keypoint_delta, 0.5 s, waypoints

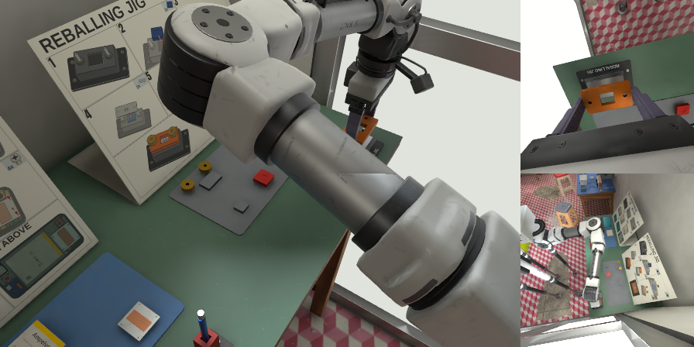R 205 470 587, 0 100 1, -54 1 -84, 81. Base. Camera 546, 2 72 69, 100 -3 0

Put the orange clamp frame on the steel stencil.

R501513500495500492507500508 B500500500
